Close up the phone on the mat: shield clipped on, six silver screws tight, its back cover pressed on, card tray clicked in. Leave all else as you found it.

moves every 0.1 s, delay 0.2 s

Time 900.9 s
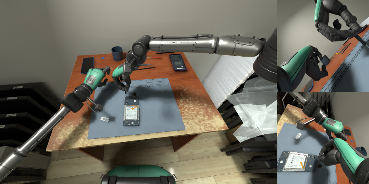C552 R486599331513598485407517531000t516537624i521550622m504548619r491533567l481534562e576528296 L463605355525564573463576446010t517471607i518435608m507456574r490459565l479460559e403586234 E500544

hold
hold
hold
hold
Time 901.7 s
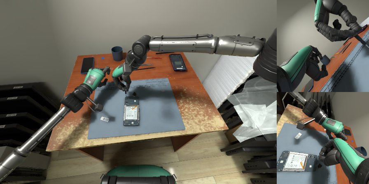C552 R486599331513598485407517531000t516537624i521550622m504548619r491533567l481534562e576528296 L463605355525564573463576446010t517471607i518435608m507456574r490459565l479460559e403586234 E500544

R500499501500501500500
R500497501
R500497501500497500500
R500497500500491500500
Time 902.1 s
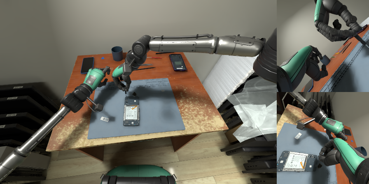C552 R486599331513598485407517532000t516537624i521550622m504548619r491533567l481534562e576528296 L463605355525564573463576446010t517471607i518435608m507456574r490459565l479460559e403586234 E500544

R500498499500481500500
R500499499500470500500
R500500499500457500500e478514503
R500500498500447501500
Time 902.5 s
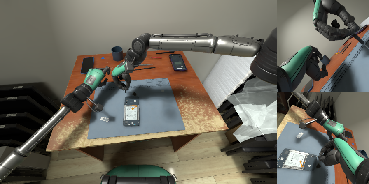C552 R486598331515598488403517515000t516537624i521550622m504548619r491533567l481534562e573531296 L463605355525564573463576446010t517471607i518435608m507456574r490459565l479460559e403586234 E500544

R500500498500441501500
R501500498500440501500e453505503
R501500498500440500500
R501499499501442500500
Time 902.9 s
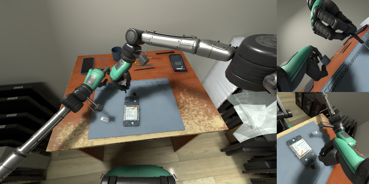C552 R487598332519598502423516438000t516537624i521550622m504548619r491533567l481534562e558536298 L463605355525564573463576446010t517471607i518435608m507456574r490459565l479460559e403586234 E500544

R501500499501450500500
R502500500501461500500
R502501500500479499500
R501500500500495499500
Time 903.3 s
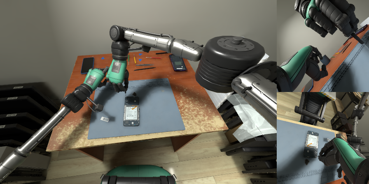C552 R487598332513598513475516404000t516537624i521550622m504548619r491533567l481534562e543536297 L463605355525564573463576446010t517471607i518435608m507456574r490459565l479460559e403586234 E500544

R500501500500504499500e501497500
R500501500501506500500
R500501501501505500500
hold
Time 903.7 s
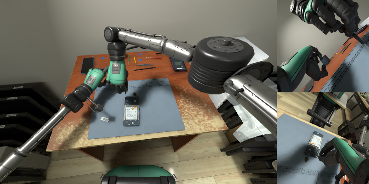C552 R487599332513598514483516403000t516537624i521550622m504548619r491533567l481534562e542535297 L463605355525564573463576446010t517471607i518435608m507456574r490459565l479460559e403586234 E500544

hold
hold
R500499499500502500500
R500499500500503500500
